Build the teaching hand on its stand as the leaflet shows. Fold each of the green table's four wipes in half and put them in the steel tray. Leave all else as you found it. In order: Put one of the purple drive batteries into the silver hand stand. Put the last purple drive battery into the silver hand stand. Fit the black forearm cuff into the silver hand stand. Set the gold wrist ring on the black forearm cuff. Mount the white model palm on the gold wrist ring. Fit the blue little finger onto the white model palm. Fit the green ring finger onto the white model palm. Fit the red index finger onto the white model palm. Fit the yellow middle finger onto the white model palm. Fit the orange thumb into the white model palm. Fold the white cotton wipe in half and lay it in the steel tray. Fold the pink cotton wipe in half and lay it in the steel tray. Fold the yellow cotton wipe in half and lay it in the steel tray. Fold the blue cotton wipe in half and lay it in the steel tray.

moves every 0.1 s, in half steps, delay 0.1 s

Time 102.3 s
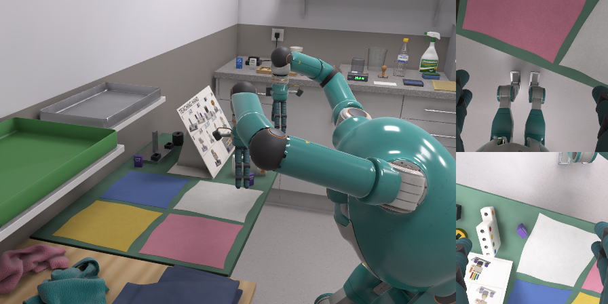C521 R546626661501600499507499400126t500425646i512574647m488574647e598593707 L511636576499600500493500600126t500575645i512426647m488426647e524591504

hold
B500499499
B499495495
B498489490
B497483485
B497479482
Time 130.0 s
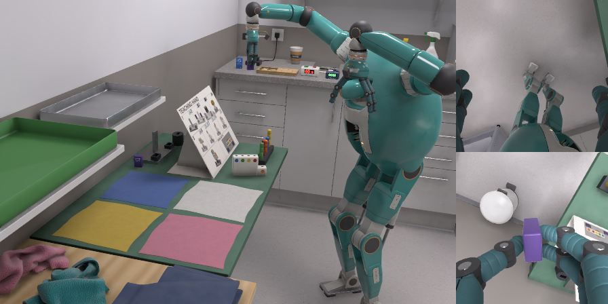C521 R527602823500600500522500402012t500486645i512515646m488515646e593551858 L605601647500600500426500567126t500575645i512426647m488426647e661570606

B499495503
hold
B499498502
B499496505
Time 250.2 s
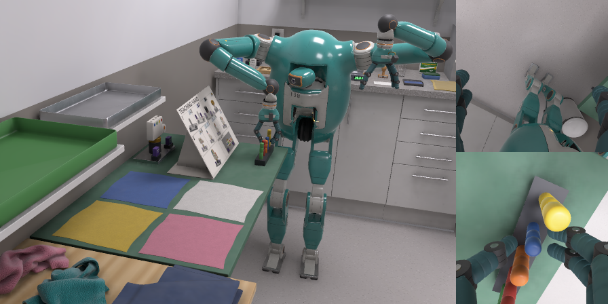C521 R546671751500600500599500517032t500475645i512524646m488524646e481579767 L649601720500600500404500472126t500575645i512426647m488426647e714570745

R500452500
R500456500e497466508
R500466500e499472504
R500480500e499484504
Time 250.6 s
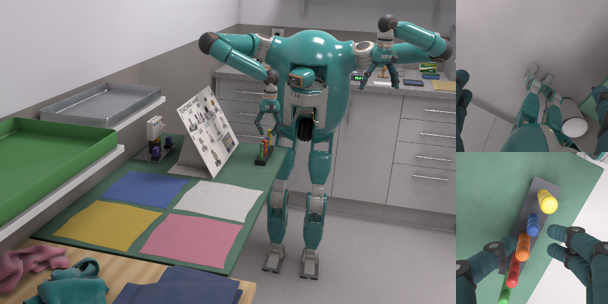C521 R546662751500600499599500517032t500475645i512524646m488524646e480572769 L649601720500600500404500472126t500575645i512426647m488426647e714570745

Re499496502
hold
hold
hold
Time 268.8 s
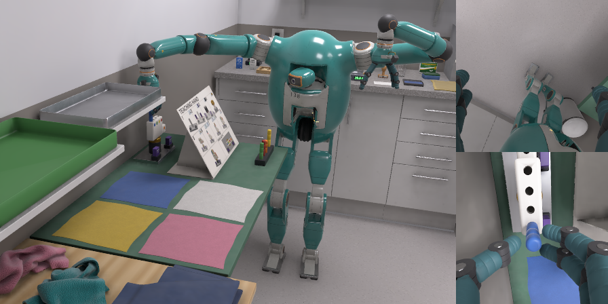C521 R423637728505600503596496473025t500478646i512521646m488519646e469577783 L649601720500600500404500472126t500575645i512426647m488426647e714570745

hold
hold
R500484500499498502500
R500466500497498505500
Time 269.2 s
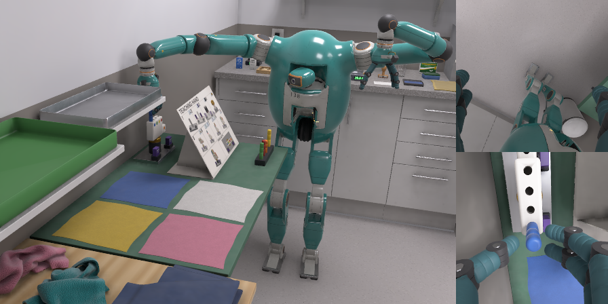C521 R423636728504600503596497474027t500478646i512522646m488521647e469577784 L649601719500600500404500472126t500575645i512426647m488426647e714570745

R502446501496498507500
R509434501497498505500
R533422498498496503500
R557422494499494502500
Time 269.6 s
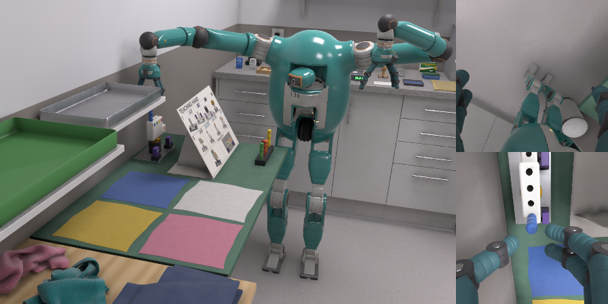C521 R426622728500600501597500476027t500478646i512522646m488521647e467568790 L649601720500600500404500472126t500575645i512426647m488426647e714570745

R573436495500494500500
R579454497500492500500
R591466495498490499500
R599476495499490497500
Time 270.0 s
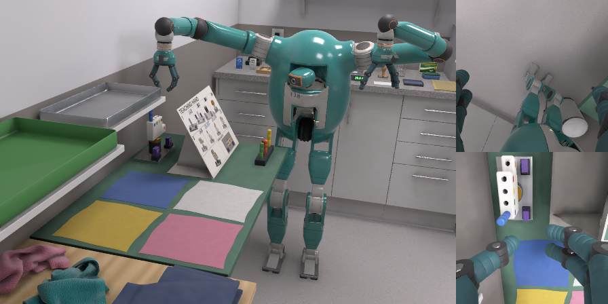C521 R444611727499600500598501482027t500478646i512522646m488521647e465561798 L649601720500600500404500472126t500575645i512426647m488426647e714570745

R603484496501490498500
R603490493501488498500
R603500493501488498500
R600510494501490498500e506488494
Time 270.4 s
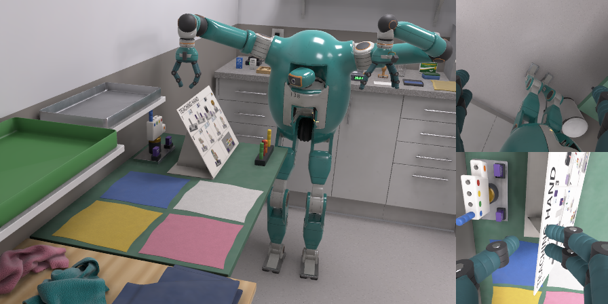C521 R466609726499600501600501490027t500478646i512522646m488521647e465559800 L649601720500600500404500472126t500575645i512426647m488426647e714570745

R600516494498490499500
R601520495498488499500
R597526494501488498500
R595530493501488498500
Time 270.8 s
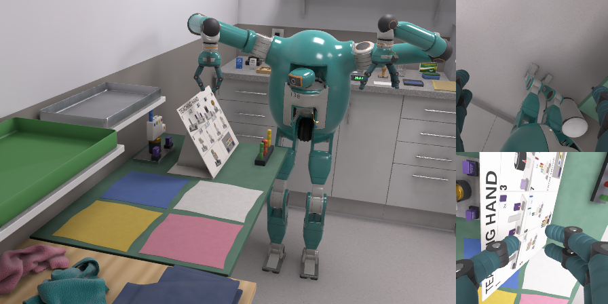C521 R488613725500600500600500499027t500478646i512522646m488521647e467558796 L649601720500600500404500472126t500575645i512426647m488426647e714570745

R593532494500490500500
R593536494498490499500
R594542495499490497500
R595548493501490498500
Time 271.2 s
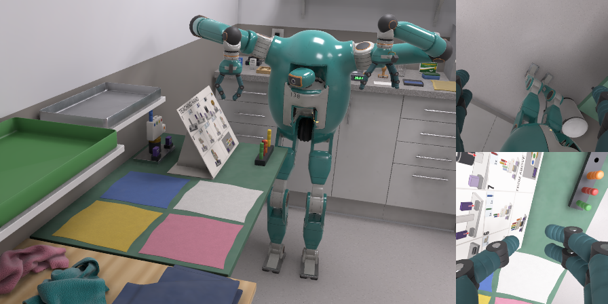C521 R509621724500600500600500506027t500478646i512522646m488521647e470560788 L649601720500600500404500472126t500575645i512426647m488426647e714570745

R595556493500490500500e528512447
R588562493500490500500e531516446
R577566496500490500500e531522449
R567572496500490500500e528530454
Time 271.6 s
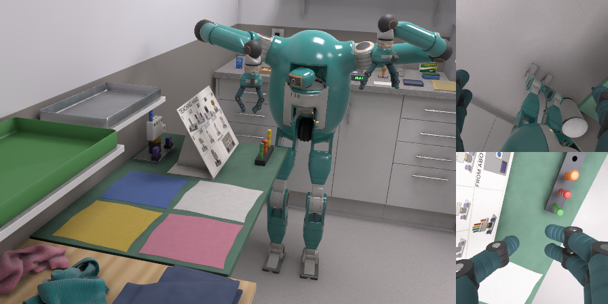C521 R528634723499600501599501514027t500478646i512522646m488521647e477564775 L650601720500600500404500472126t500575645i512426647m488426647e714570745

R552578498498492499500e522534462
R534582499
R522580500
R516574498
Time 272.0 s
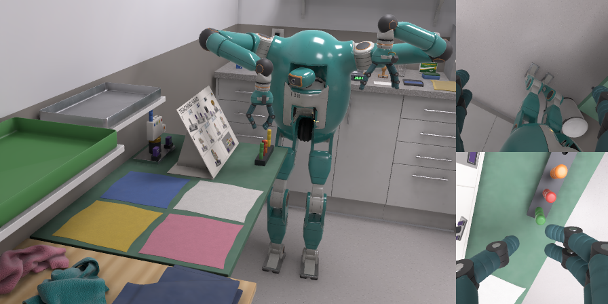C521 R537651722500600500599500517027t500478646i512522646m488521647e481572768 L649601719500600500404500472126t500575645i512426647m488426647e714570745

R507562500500498500500
R503542499
R500520500
R500508500
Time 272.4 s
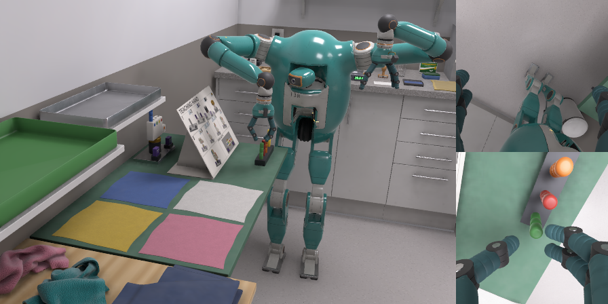C521 R538661722499600500598500518027t500478646i512522646m488521647e483578766 L649601720500600500404500472126t500575645i512426647m488426647e714570745

hold
hold
R500502500i500499500
R500504500
R502510501
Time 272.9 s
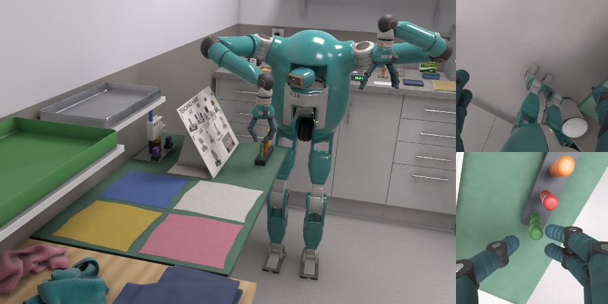C521 R538662722500600500598500518027t500478646i512522646m488521647e483578766 L649601720500600500404500472126t500575645i512426647m488426647e714570745

R502512501
R502516501499502497500
R502516501
R502516501
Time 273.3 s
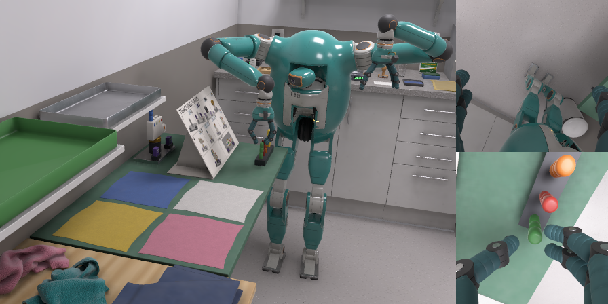C521 R538665722501600500599499517027t500478646i512521646m488521647e483580766 L649601720500600500404500472126t500575645i512426647m488426647e714570745

R503514499
R503510499
R502506501
R500504500
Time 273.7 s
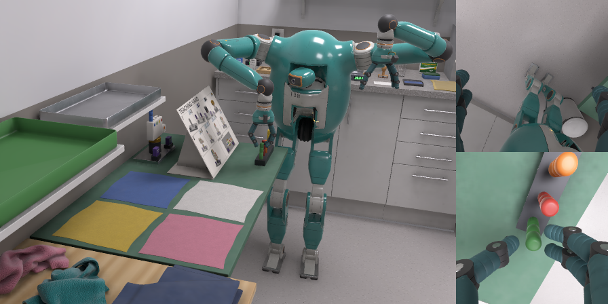C521 R539667722501600500599499517027t500478646i512521646m488521647e483581765 L649601720500600500404500472126t500575645i512426647m488426647e714570745

hold
hold
Rt500504500i500496500m500496500
Rt500505500m500495500
Rt500505500i500495500m500495500
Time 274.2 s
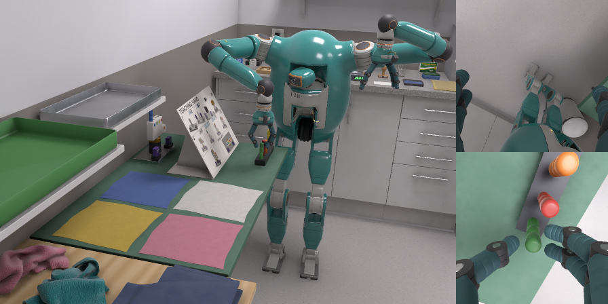C521 R539668722501600500599499517023t500479646i512519646m488519647e483582765 L649601720500600500404500472126t500575645i512426647m488426647e714570745

Rt500505500i500495500m500495500
Rt500505500i500496500m500495500
Rt500505500i500495500m500495500
Rt500505500i500495500m500495500
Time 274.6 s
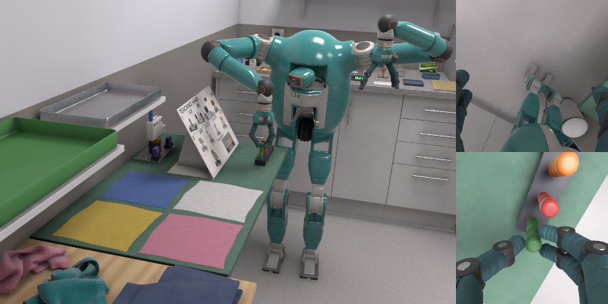C521 R539668722501600500599499517011t500486646i512514647m488514647e483582765 L649601720500600500404500472126t500575645i512426647m488426647e714570745

Rt500500499i500501500m500495500
Rt500502499i500499499m500499499
Rt500506498i500496499m500498499
Rt500508497i500494498m500497498
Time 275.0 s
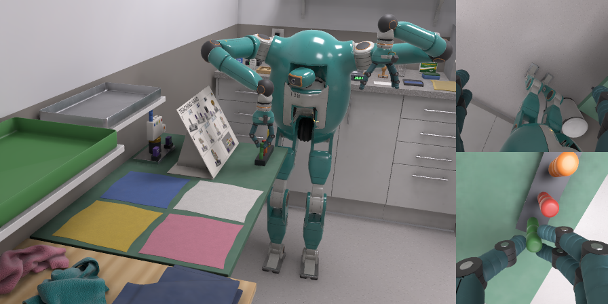C521 R539668722501600500599499517009t500486646i512514647m488511647e483582765 L649601720500600500404500472126t500575645i512426647m488426647e714570745

Rm500496498
Ri500494498m500495498
Rt500506498
hold
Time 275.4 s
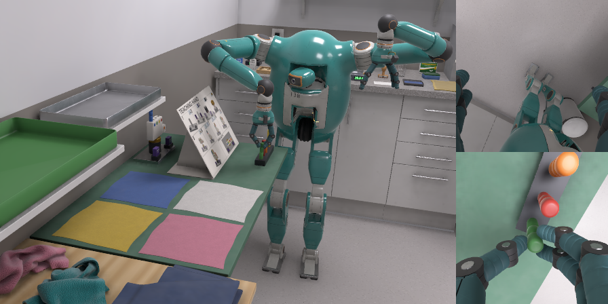C521 R539668722501600500599499517007t500488645i512513647m488511646e483582765 L649601720500600500404500472126t500575645i512426647m488426647e714570745

hold
Ri500494498
Rt500507497
hold
Ri500493497
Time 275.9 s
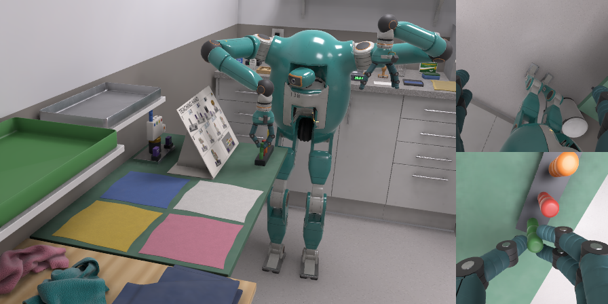C521 R539668722501600500599499517007t500488645i512513647m488511646e483582765 L649601720500600500404500472126t500575645i512426647m488426647e714570745

Rm500495498
R500498500t500507497
R500486500
R500470500t500508497
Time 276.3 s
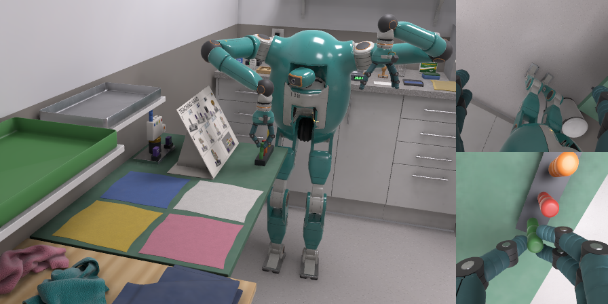C521 R539667722501600500599499517007t500488645i512513646m488511646e483581765 L649601720500600500404500472126t500575645i512426647m488426647e714570745

R500450500499500502500e499466504
R500436500m500494498e498458506
R495420497502502501500i500492497e496454509
R490410493502504501500
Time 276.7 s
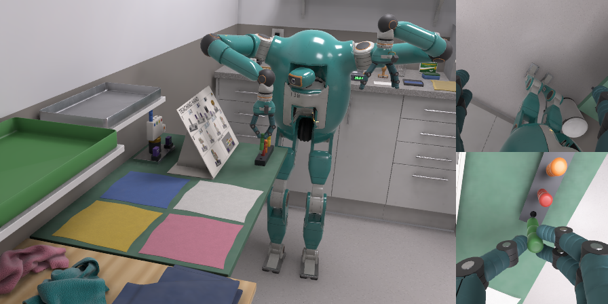C521 R538653722500600500599500517007t500488645i512513646m488511646e482573767 L649601720500600500404500472126t500575645i512426647m488426647e714570745

R483404489500504500500
R481408490500504500500
R476414494500506500500
R469416496500508500500
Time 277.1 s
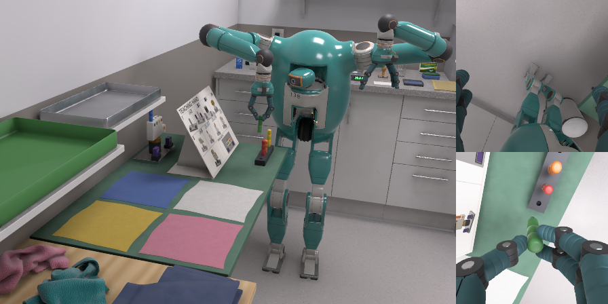C521 R534633720500600500599500513007t500488645i512513646m488510646e480564771 L649601720500600500404500472126t500575645i512426647m488426647e714570745

R457420500502508501500
R447420504502510501500
R439418505500510500500
R432422508500510500500
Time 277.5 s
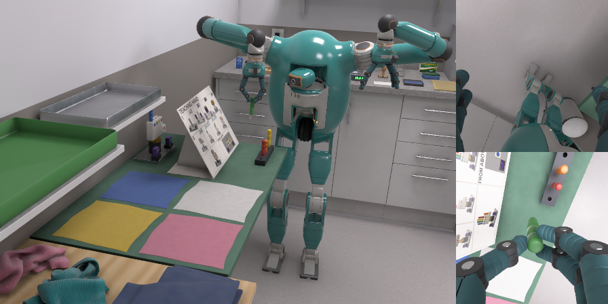C521 R523615721500600500600500506007t500488645i512513646m488510646e476557779 L649601720500600500404500472126t500575645i512426647m488426647e714570745

R425432508500510500500e484472542
R422440509500510500500e483478544
R420450509500510500500
R420464509502510501500
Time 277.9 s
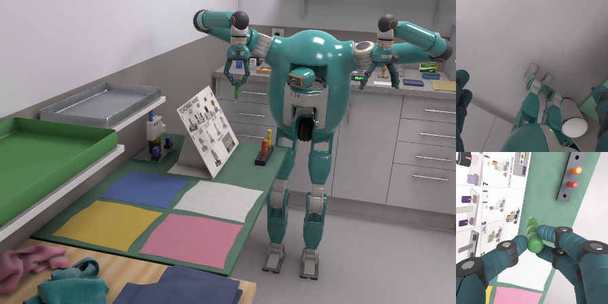C521 R506602722500600499600500499007t500488645i512513646m488510646e472553789 L650601720500600499404500472126t500575645i512426647m488426647e714570745

R419476511502510501500
R417482513500510500500
R412488517500510500500
R409488519502510501500
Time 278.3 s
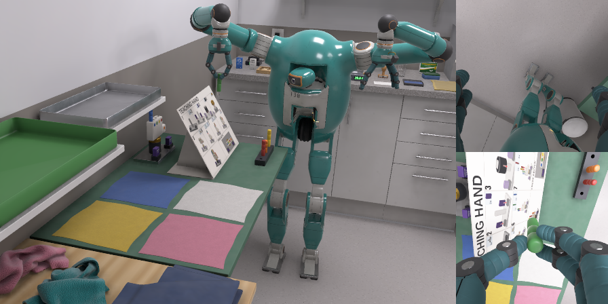C521 R488597725500600500600500491007t500488645i512513646m488510646e468554796 L649601719500600500404500472126t500575645i512426647m488426647e714570745

R409490519501508503500
R406494520499508502500
R405496517500510500500
R406498515502510501500
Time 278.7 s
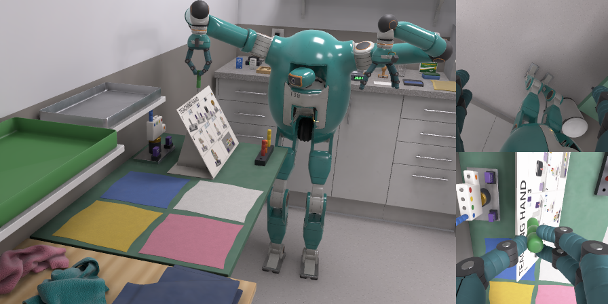C521 R467596729500600500599500484007t500488645i512513646m488510646e466555802 L649601720500600500404500472126t500575645i512426647m488426647e714570745

R402504515502508501500
R400510513500508500500
R400516511499508502500e500502493
R404522508501506503500
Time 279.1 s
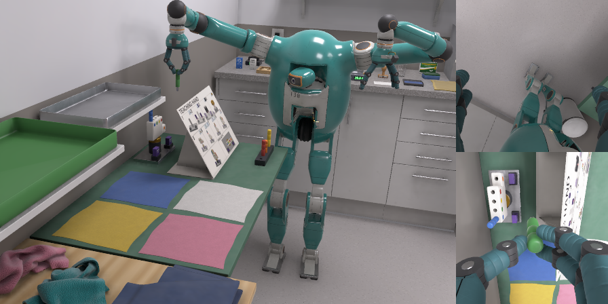C521 R445598732500600500598500478007t500488645i512513646m488510646e465557802 L649601720500600500404500472126t500575645i512426647m488426647e714570745

R416528507499506502500
R431536507499508502500
R446548505
R461562505
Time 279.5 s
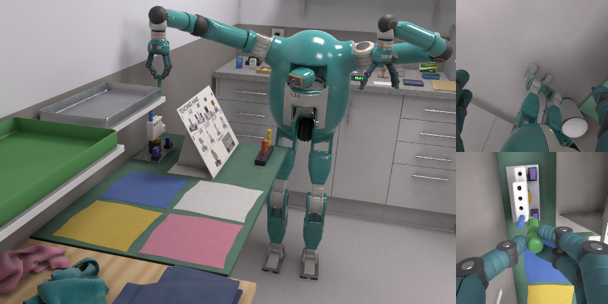C521 R430606733500600500597500474007t500488645i512513646m488510646e465561798 L649601720500600499404500472126t500575645i512426647m488426647e714570745

R472574503
R482574502500500500500
R490562501
R496544499
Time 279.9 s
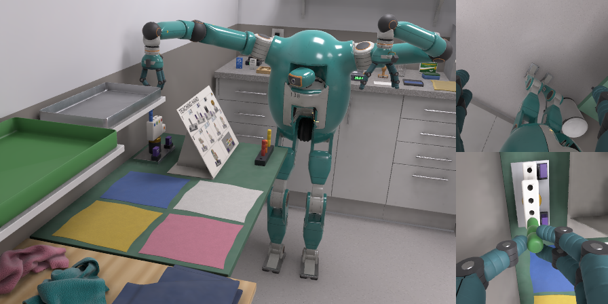C521 R425621734500600500597500474007t500488645i512513646m488510646e464566798 L649601720500600500404500472126t500575645i512426647m488426647e714570745

R500524500
hold
hold
hold
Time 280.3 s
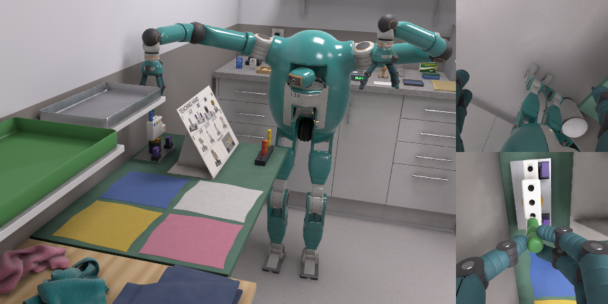C521 R425624734500600500597500474007t500488645i512513646m488510646e463567799 L649601720500600500404500472126t500575645i512426647m488426647e714570745

R497502501
R497508501
R500510500499500497500
R500510500
R497510501499500497500
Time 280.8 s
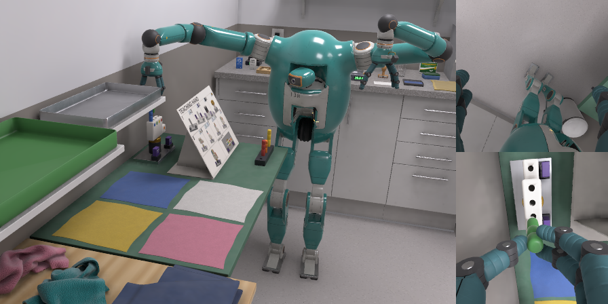C521 R425625734501600500596499474007t500488645i512513646m488510646e463568798 L649601720500600500404500472126t500575645i512426647m488426647e714570745

R498508499
R500506500
R500506500
R500504500
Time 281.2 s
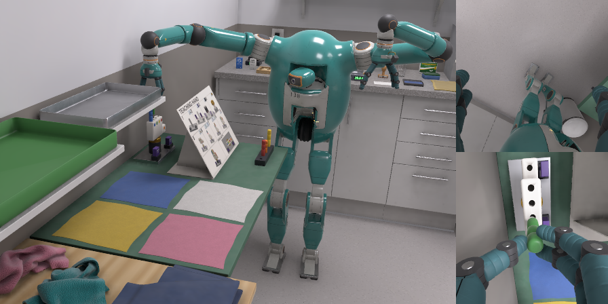C521 R425627734502600500596498474007t500488645i512513646m488510646e463569798 L649601720500600500404500472126t500575645i512426647m488426647e714570745

R500504500
R500504500
R500504500
R500504500
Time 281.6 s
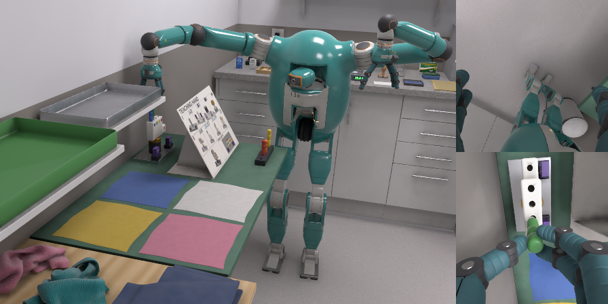C521 R424628734502600500596498474007t500488645i512513646m488510646e463569798 L649601720500600500404500472126t500575645i512426647m488426647e714570745

R500504500
R500506500
R500506500
R500506500
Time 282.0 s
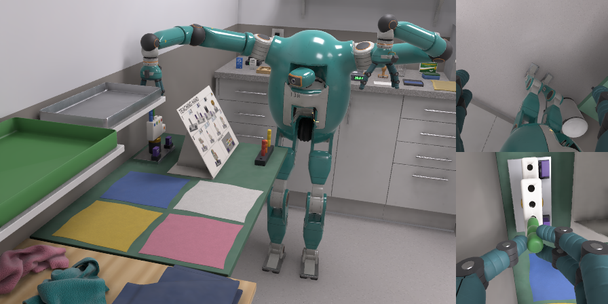C521 R424629734502600500596498474007t500488645i512513646m488510646e463570798 L649601720500600500404500472126t500575645i512426647m488426647e714570745

R500506500
R500506500
R500506500
R501506498
